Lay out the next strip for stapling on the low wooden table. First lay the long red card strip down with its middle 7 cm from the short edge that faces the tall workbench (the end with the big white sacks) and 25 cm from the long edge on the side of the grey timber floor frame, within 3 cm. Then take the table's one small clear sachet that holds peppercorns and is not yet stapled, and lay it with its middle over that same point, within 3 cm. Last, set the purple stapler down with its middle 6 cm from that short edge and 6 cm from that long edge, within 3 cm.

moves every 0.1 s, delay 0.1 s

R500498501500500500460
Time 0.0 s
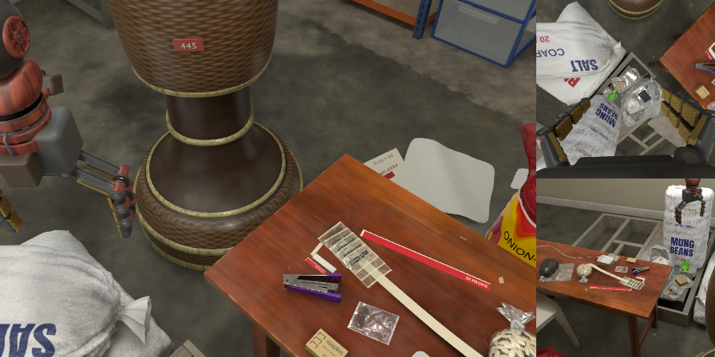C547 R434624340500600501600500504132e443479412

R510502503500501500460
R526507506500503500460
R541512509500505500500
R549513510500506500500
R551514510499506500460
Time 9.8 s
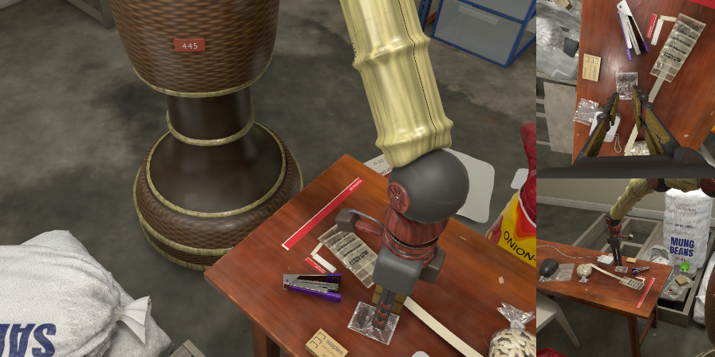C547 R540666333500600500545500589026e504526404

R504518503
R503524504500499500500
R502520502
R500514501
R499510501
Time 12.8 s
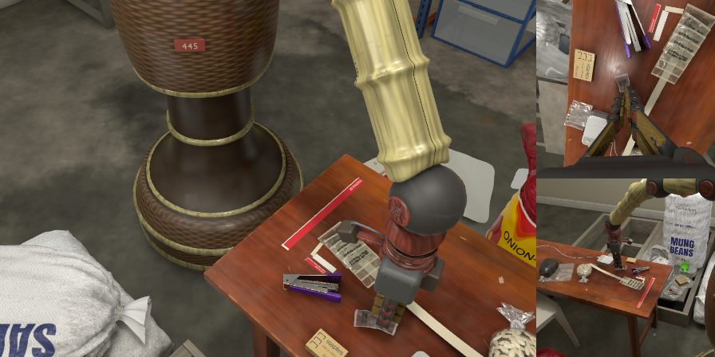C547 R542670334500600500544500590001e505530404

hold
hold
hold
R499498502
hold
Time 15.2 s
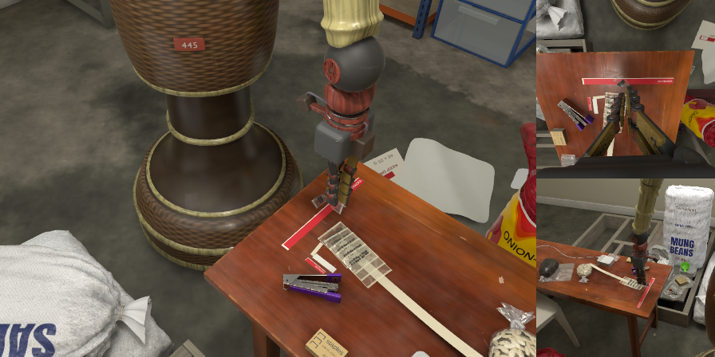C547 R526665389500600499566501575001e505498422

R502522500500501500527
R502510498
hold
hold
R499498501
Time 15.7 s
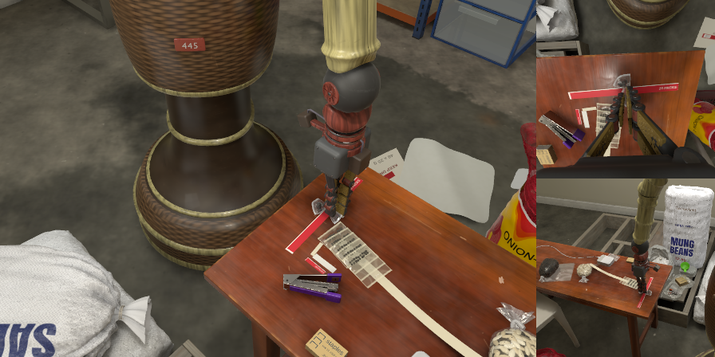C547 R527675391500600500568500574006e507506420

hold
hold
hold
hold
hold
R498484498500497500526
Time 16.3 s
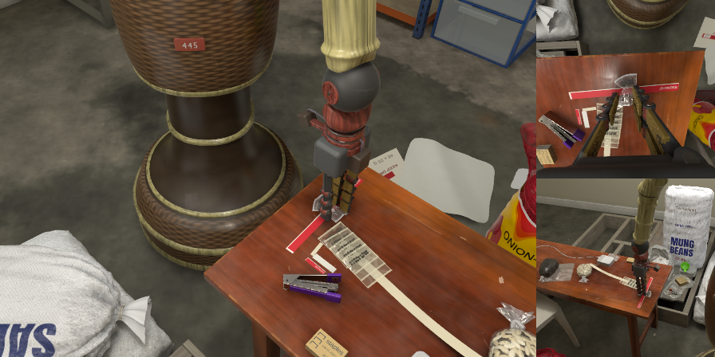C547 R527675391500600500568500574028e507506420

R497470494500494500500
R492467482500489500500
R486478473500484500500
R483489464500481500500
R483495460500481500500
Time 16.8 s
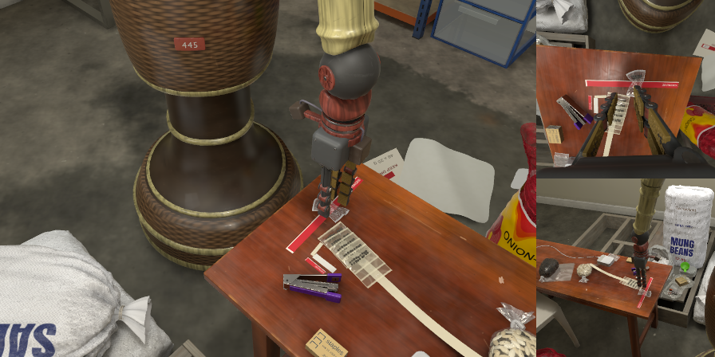C547 R524665385500600500556500583036e502499419

R483498460500481500500
R483498460499480500500
R482498461499480501500
R482497461499481501500
R483497464499483500500
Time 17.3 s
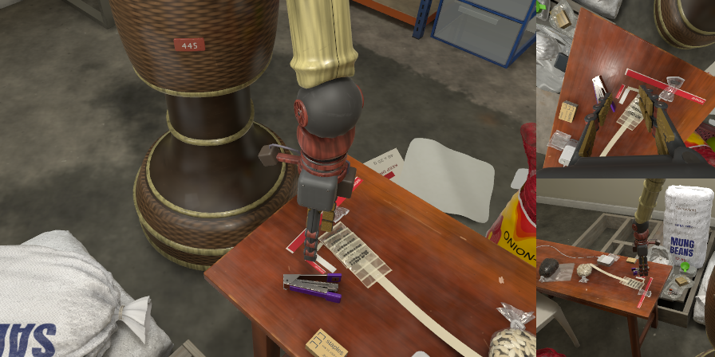C547 R516664364500600500524500597054e494503411

R486498469499485500500
R491498482500491500500
R497498493
R500498500499500500500
R500498502
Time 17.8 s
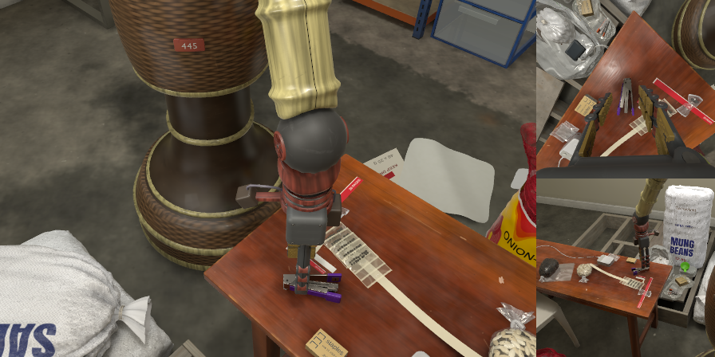C547 R510664350500600501503499600054e489507406

hold
hold
hold
R503512502500499500500
R507525503500498500500
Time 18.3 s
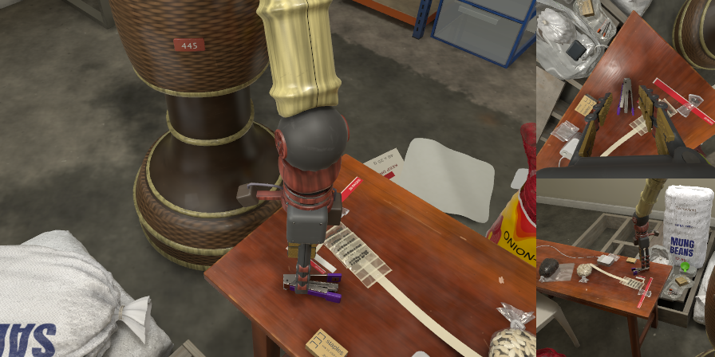C547 R510664351500600500504500600054e489507406

R506530504
R502522501
R499511501
hold
hold
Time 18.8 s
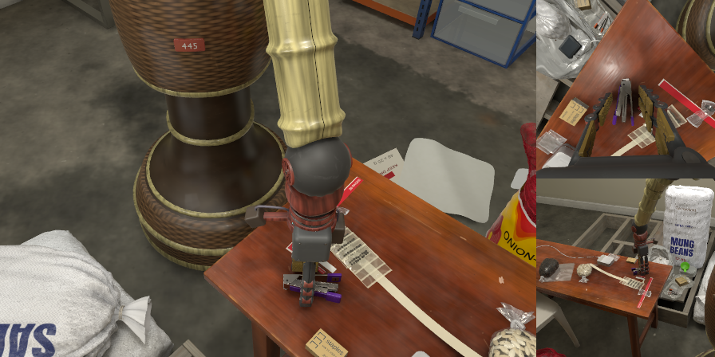C547 R512676351500600500502500600054e491517404

R500498501500500500467
hold
R499498501
hold
hold
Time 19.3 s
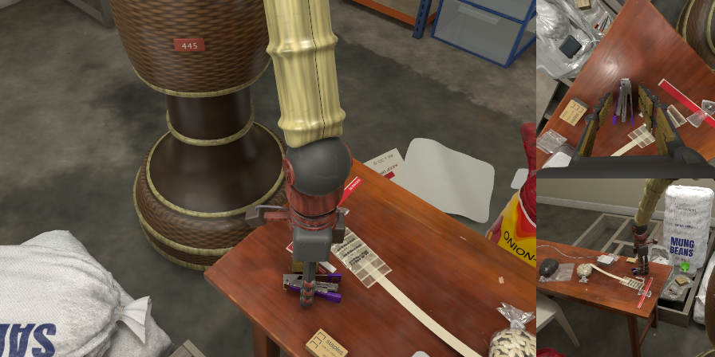C547 R512676352500600500502500600052e492517404

hold
hold
hold
hold
hold
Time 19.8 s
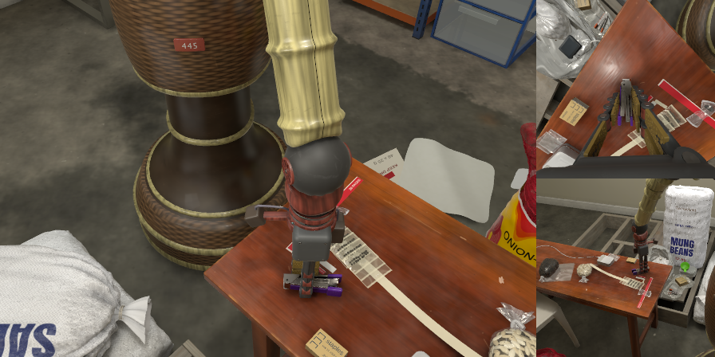C547 R512676352500600500502500600024e491517404

hold
R500493501
R500488501
R500481500
R499479501
R499484500
hold
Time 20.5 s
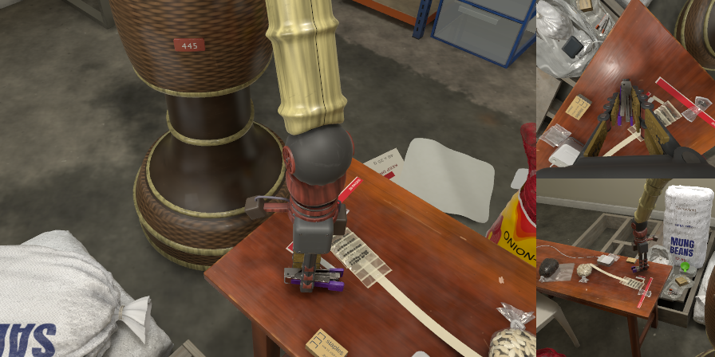C547 R512670351500600500502500600024e491512405

hold
hold
R483497506
R466497511
R452497515
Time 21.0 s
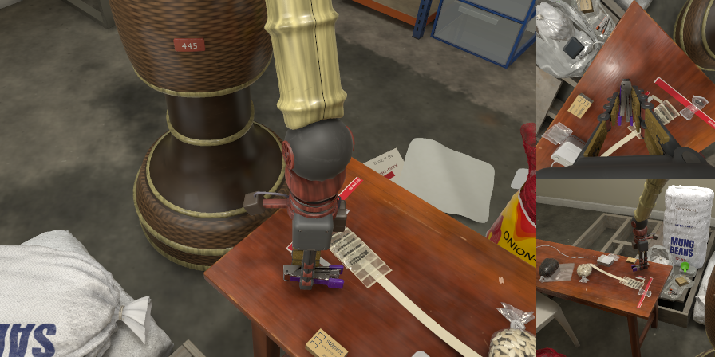C547 R511669352500600500502500600024e490510406

R451498515
R457505514
R468512510
R482516506
R493515502500500501522
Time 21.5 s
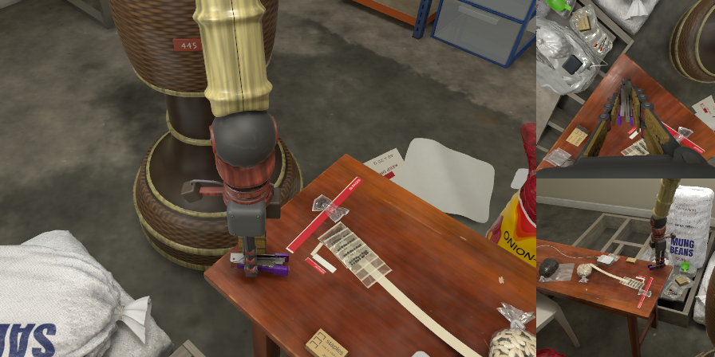C547 R489671358500600500502500600024e477508404

R499509501
R500502501499500500500
hold
hold
hold
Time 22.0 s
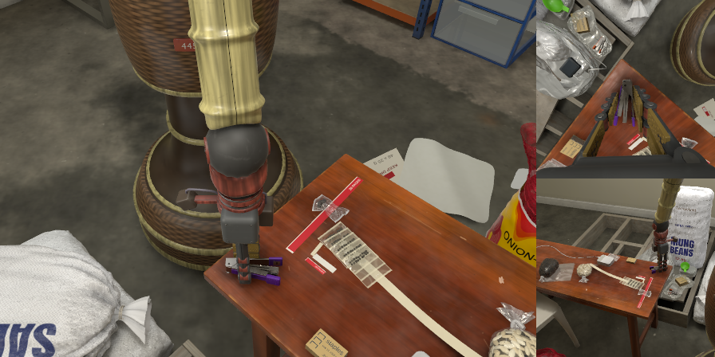C547 R487676359500600500502500600034e477511403

hold
hold
hold
hold
R499484501500500500540
R499469501500500500540
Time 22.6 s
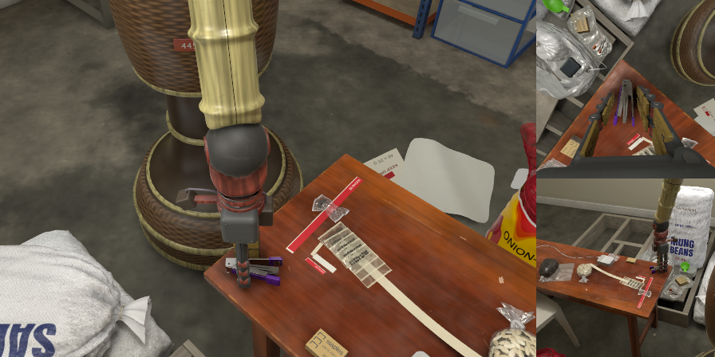C547 R487676359500600500502500600046e477511403

R499456503500500500540
R498455508501500500540
R497454513500500500540
R496457517500500500540
R496462519501500500540
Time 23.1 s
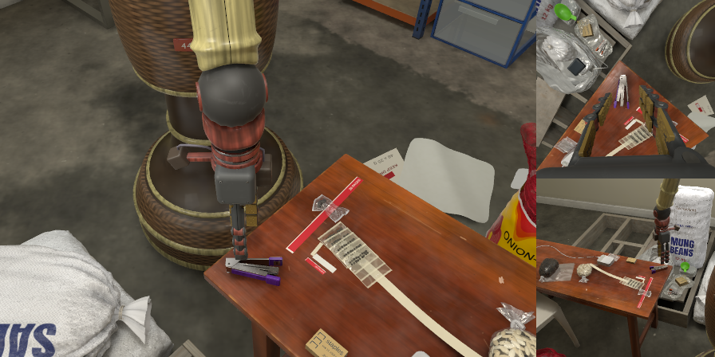C547 R486655362500600499502501600059e475494410

R496469516501500500537
R497482510
R499493504
hold
hold
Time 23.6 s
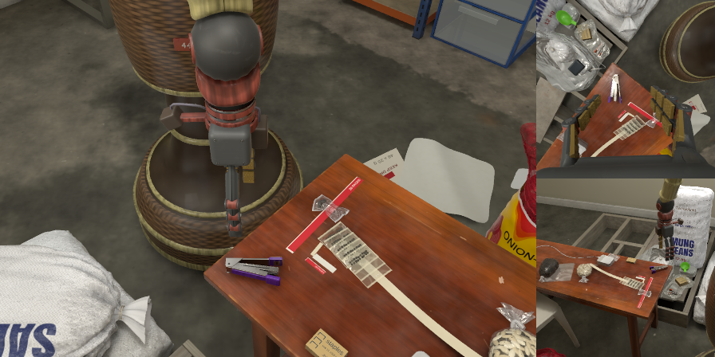C547 R485645368500600500502500600101e474482416

hold
hold
hold
hold
hold
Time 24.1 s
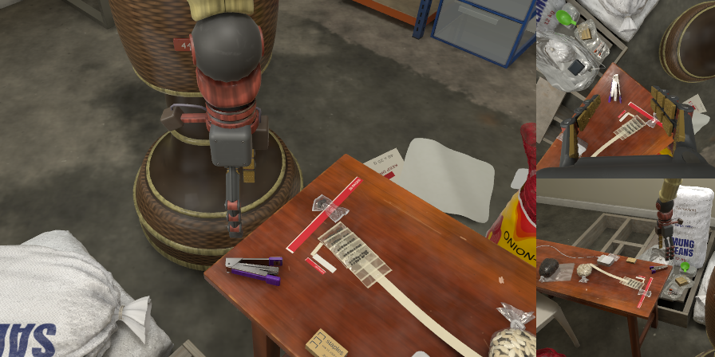C547 R485645367500600500502500600101e474482416

hold
hold
R499498501
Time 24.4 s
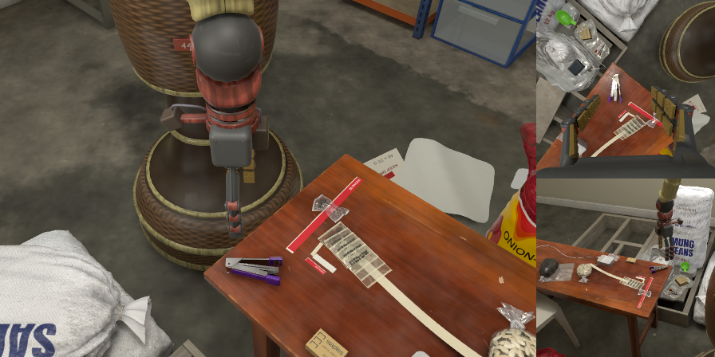C547 R485645367500600500502500600101e474482416

done
